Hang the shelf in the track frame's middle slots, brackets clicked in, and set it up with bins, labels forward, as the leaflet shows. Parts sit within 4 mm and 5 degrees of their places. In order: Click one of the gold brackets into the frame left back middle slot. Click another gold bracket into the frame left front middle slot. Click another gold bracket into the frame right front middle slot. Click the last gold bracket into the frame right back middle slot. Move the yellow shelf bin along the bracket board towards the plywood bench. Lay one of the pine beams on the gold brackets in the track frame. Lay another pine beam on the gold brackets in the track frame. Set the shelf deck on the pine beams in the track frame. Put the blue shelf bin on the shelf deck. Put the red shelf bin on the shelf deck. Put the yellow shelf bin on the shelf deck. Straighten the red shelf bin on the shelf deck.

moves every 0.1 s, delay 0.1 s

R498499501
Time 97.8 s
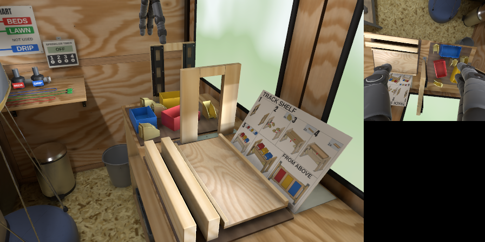C529 R469539483500600500458500591152t500408677i515590678m485590678e415442388

R498499501
hold
Re504499499
Re505497499
Re506495498
R498500500e507496498
Re507494498
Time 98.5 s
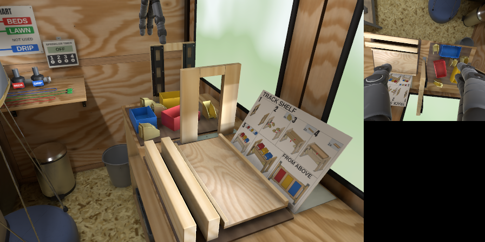C529 R469539483500600500458500591152t500408677i515590678m485590678e417439388

Re507493498
Re508492498
Re509492498
Re508491498
Re508491498
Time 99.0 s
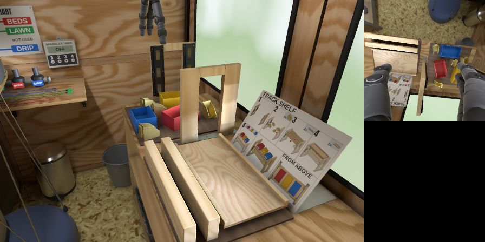C529 R469539483500600500458500591152t500408677i515590678m485590678e420434387

Re508492498
Re508492499
Re508492499
Re507492499
Re506493499
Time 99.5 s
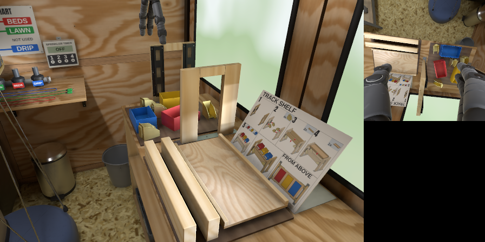C529 R469539483500600500458500591152t500408677i515590678m485590678e424428387

Re506494499
Re506495499
R498498500e505497499
Re503498499
R499497501
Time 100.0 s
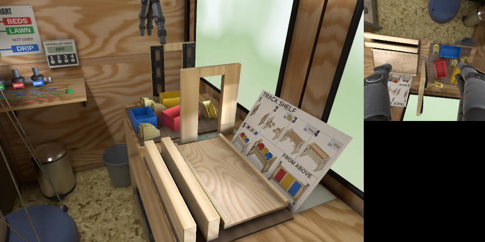C529 R469539483500600500458500591152t500408677i515590678m485590678e426424387

hold
hold
hold
R498498500 B501499501
B506493503
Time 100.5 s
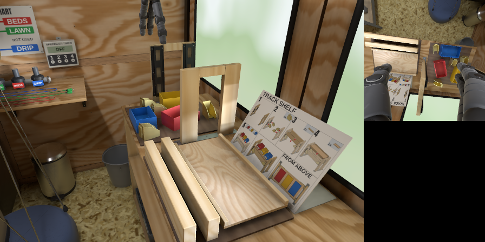C529 R469539483500600501458499591152t500408677i515590678m485590678e426424387

B513484506
B521476509
B528468512
B533462514
B535459516
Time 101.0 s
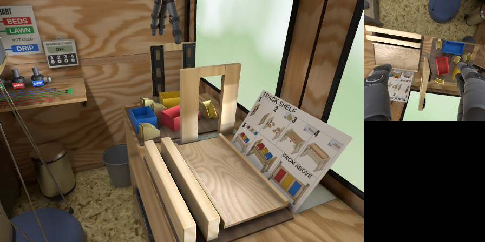C529 R486539483500600501455499589152t500408677i515590678m485590678e447424385

B536459517
B535460516
B533463514
B528468512
B521475510
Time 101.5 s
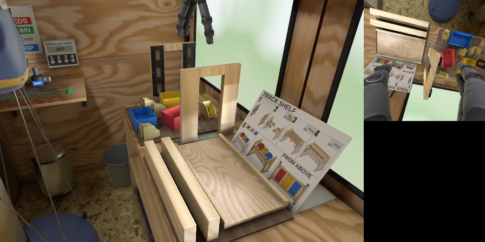C529 R510539484500600500450499586152t500408677i515590678m485590678e476423385

B513484506
B506493503
hold
hold
hold
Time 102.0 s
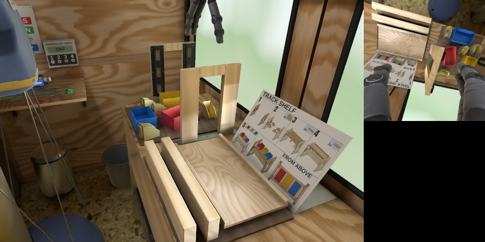C529 R514538485500600500449500586152t500408677i515590678m485590678e482423385

hold
hold
hold
hold
hold
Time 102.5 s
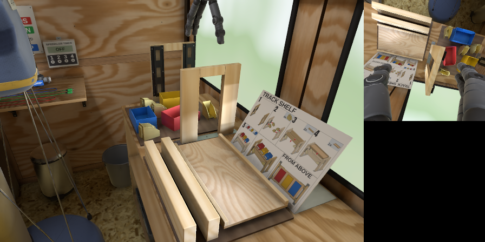C529 R515539485500600501449499586152t500408677i515590678m485590678e482424385

R497498501e499498502
Re495489505
R499499501e491483508
Re490481510
Re489481510
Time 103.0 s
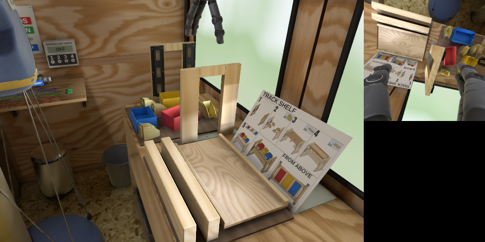C529 R515539485500600500449500586152t500408677i515590678m485590678e478416388

R498498501e489481511
R499498496t500506500i500494500m500494500e492488504
R500497484500499499500t500512500i500488500m500488500e497499486
R502497468500498499500t500511500i500489500m500489500e497506470
R504496455500497499500t500510499i500490499m500490499e493506459
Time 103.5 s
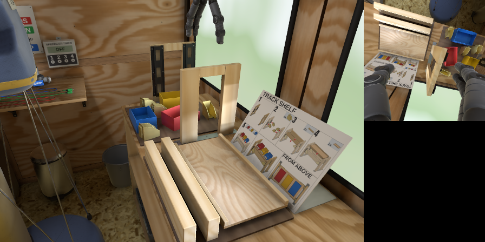C529 R515539478500600500448500585138t500419677i515579679m485579679e473411384

R505494448500497499500t500507499i500489499m500489499
R505494446500497499500t500506500i500489500m500489500
R504496446500496499500t500506500i500488500m500488500
R501499446500495499500t500507500i500487500m500487500
R499502445501495499500t500508500i500488500m500488500
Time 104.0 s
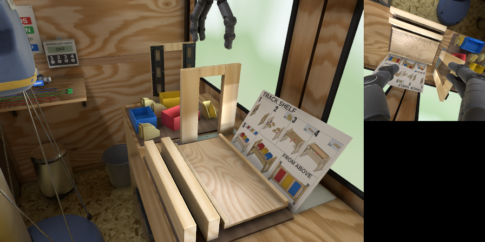C529 R518538448502600503441499581111t500429677i515563678m485563678e465415357

R496506445501495500500t500508500i500488500m500488500
R492511445502494501500t500508500i500488500m500488500
R488515447503493502500t500509500i500488500m500488500e481539442
R484519451504492502500t500509500i500490500m500490500
R481524460505491502500t500510500i500495500m500495500
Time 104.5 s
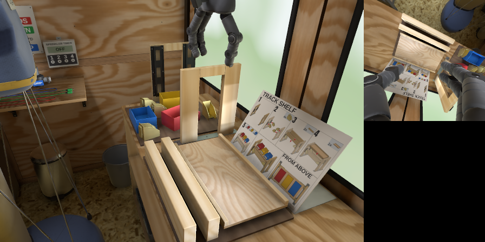C529 R513546420499599511432492572082t500441677i515546678m485546678e453433325

R479527468506490502500t500510500i500496500m500496500
R479525480505491502500t500511500i500498500m500498500
R482522489505492502500t500505500i500495500m500495500
R484520494504493502500t500501500i500499500m500499500
R484520495504493502500t500503500i500498500m500498500
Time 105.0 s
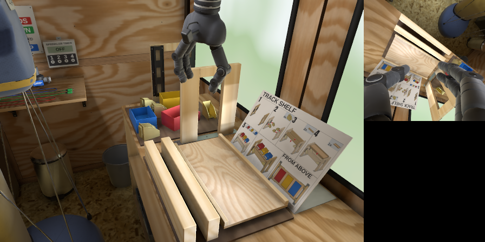C529 R504559410494597522421482558065t500453677i515541678m485541678e445460306

R484520497505493502500t500513498i500492499m500492499e492542483
R484520502506492501500t500503500i500499500m500499500e492534487
R484519505506492501500t500501500i500503500m500503500e493522491
R483519508506492501500t500496501
R482522513507490501500
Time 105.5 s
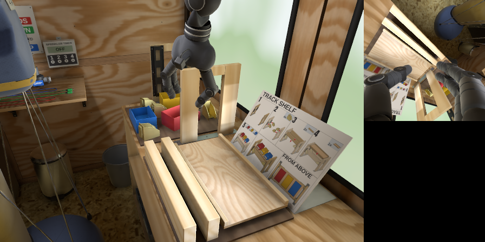C529 R495571411488594531414474544061t500457676i515541678m485541678e441475299

R477529522509486501500
R477530527509484501500
R483522524506486500500
R487515520504489500500e509560506
R488512519503490500500e511555511
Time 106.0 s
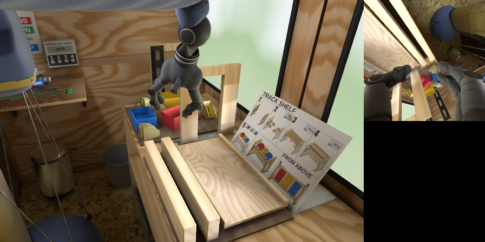C529 R486584423478590539406469517063t500457677i515542678m485542678e444499301

R489510520502489500500e513550515
R491508518500490499500e513543516
R493505515499492499500e512531515
R494504514500493499500e511518513
R495504514500493499500e512507512
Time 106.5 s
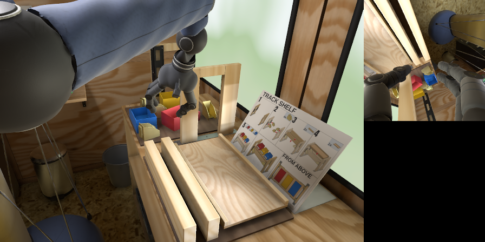C529 R482589433473589536404471500063t500457677i515542678m485542678e451519309

R494504514499493499500e514500512
R494503514499493499500e514498512
R494503515500492499500e513497511
R494504516500492499500e514496512
R493504517500492499500e515497514
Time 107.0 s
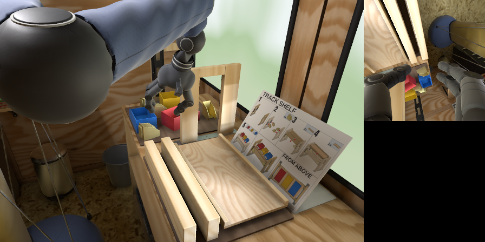C529 R479592440469590531405472486063t500457677i515542678m485542678e460519316

R493504518500491499500e516499516
R493505519500490498500e516499517
R493505519500491498500e516499518
R492505520500490498500e517499520
R489508528500486498500e524500530
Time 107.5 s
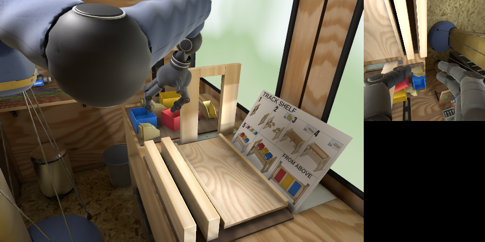C529 R476595450467591525408475469063t500457677i515542678m485542678e470519327

R485511538500483497500e530502541
R482514546500481497500e533501548
R480516550501480497500e534495554
R478516550501481497500e533489558
R477516550501483497500e530485558
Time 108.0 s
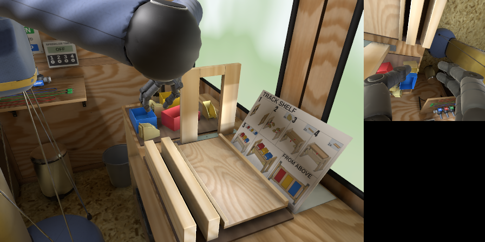C529 R467604474465593513424480439063t500457677i515542678m485542678e489518356

R477517549502484497500e527481560
R479517550502484497500e525477565
R482516551502483497500e522476570
R486516552502482497500e515490568
R490516552503481497500e509504566
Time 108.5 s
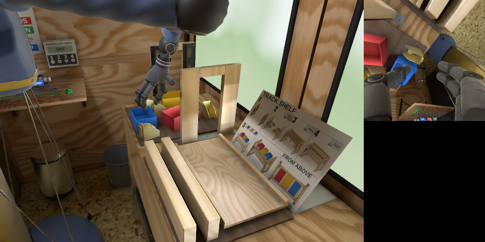C529 R458614501466594504446484417063t500457677i515542678m485542678e502508394

R493517552503480497500e505508567
R496516553504478497500e503493571
R500514554504477497500e500483572
R504514555504476497500e495489570
R505515553504476498500e491499564
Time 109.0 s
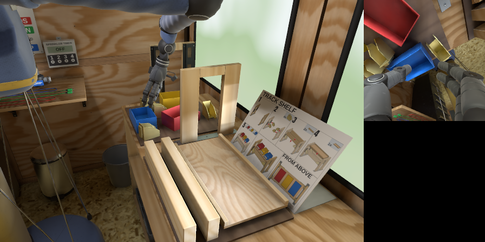C529 R459623529470595496485491401063t500457677i515542678m485542678e503505434

R505514553505476498500e488501563
R505515553505476499500e484500561
R505514550505477499500e482500557
R504513545504480499500e482504552
R503510534503485499500e485505540
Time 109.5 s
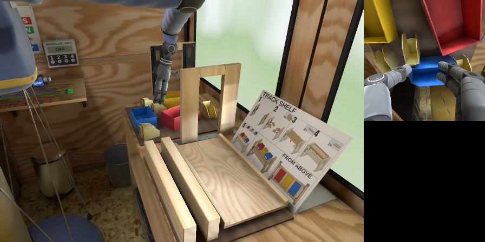C529 R463632557474596490529498404063t500457677i515542678m485542678e494504467

R501505522503490499500e490503524
R501501511503494499500e495500512
R499501503501498499500
hold
hold
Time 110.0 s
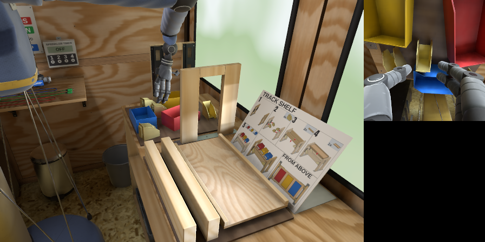C529 R464634563476597490539500408063t500457677i515542678m485542678e492504473

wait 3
R498498500
hold
R498498500
hold
hold
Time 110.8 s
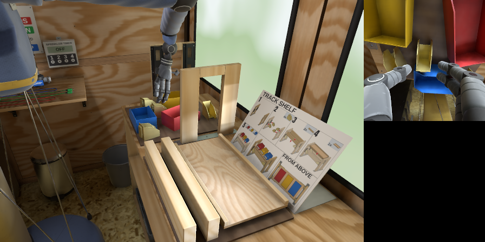C529 R464633563476597490538500408063t500457677i515542678m485542678e492504473

R499500501
R499508502
R500516502500501500500
R500522502
R499523501
R499523501
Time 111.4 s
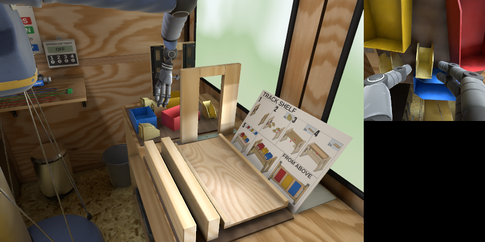C529 R465642564476597490538500407063t500457677i515542678m485542678e490510475

R498521500t500504500i500496500m500496500
R498515500t500505500i500495500m500495500
R498509500t500505500
R499504500t500505500i500495500m500495500
R499501500t500505500i500495500m500495500
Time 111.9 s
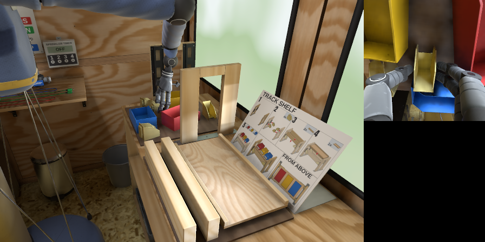C529 R464650564476597490538500407053t500462677i515537678m485537678e489515477

Rt500506500i500495500m500495500
Rt500506500i500495500m500495500
Rt500506500i500495500m500495500
Rt500502500i500499500m500499500
Rt500513496i500491498m500491498
Rt500525490i500481494m500481494
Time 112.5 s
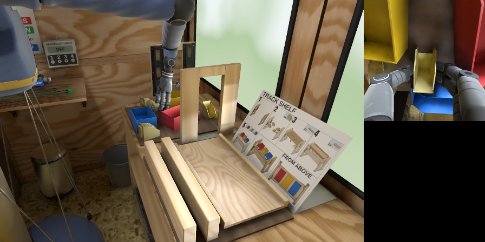C529 R464650564476597491538500407043t500467677i515533678m485533678e489515477

R499497500t500533485i500474491m500474491
R499485500t500532487
R501472501500502500500i500473491m500473491
R507462504500508500500t500531487
R515458508500515500500
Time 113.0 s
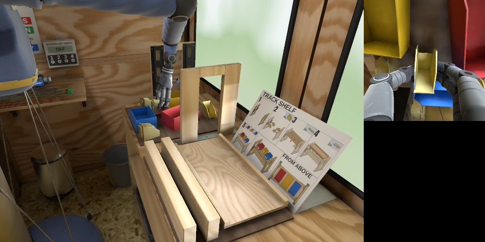C529 R466641565476597492533500405040t500470676i515532678m485532678e491510474

R524460512500522500500
R529468515499526501500
R530474519499528501500
R529477524500529500500
R528480530500529500500
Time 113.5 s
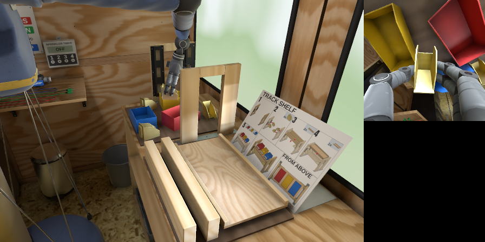C529 R481624574474597504485500401040t500470676i515532678m485532678e494507468

R527483534500529500500
R526487536500529500500
R527491536500529499500
R529494535500529499500
R530496533500529499500
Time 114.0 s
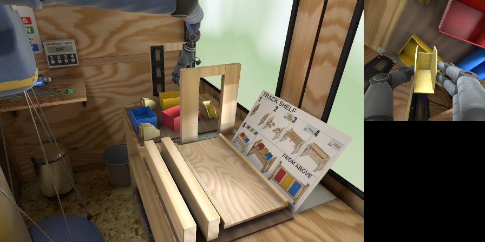C529 R498618594480596517435499424040t500470676i515532678m485532678e490510476

R533498530500529499500
R533500528500528499500
R526501526500524499500
R516501525500518499500
R505499520501509498500
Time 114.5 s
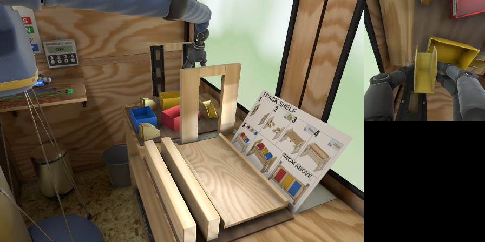C529 R514618609488596524408498461040t500470676i515532678m485532678e481513490

R497498514501503498500
R496498506
hold
hold
hold
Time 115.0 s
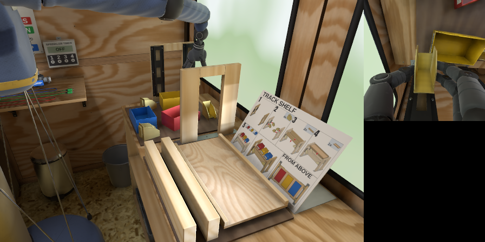C529 R514618613491596525407500464040t500470676i515532678m485532678e479514493

hold
R497493505501499501500
R496488510502499502500
R496487511502499503500
R495490510502499502500
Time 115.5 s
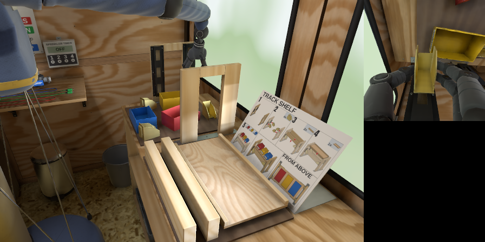C529 R513615617487596526407498463040t500470676i515532678m485532678e478513496

R495493510501500501500
R495496508
R494498507
R495498506
R496498504
